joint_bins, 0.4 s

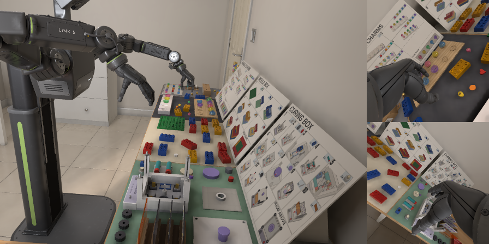R joints 18 116 -5 136 90 -55 49, 397 -312 245, 0 0 -100, 100 0 0, 81, tips 13 -10 103, 18 89 104, 3 90 105, -11 90 102, -24 88 86. L joints 101 72 -112 81 104 -43 -13, 569 440 96, -1 -1 -100, -96 29 1, 30, tips 13 -10 104, 13 -69 105, 5 -37 62, -8 -34 55, -18 -33 50. Torso joints 637. Base. Camera 545 -1159 515, 1 93 -36, 100 2 8

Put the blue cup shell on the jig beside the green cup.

129 128 127 128 128 128 128 255 128 128 128 128 128 128 128 128 128 128 128 128 128 128 128 104 83 143 41 175 113 68 96 128 128 128 128 128 128 128 128 128 128 128 128 128 128 128 128 128 128 128
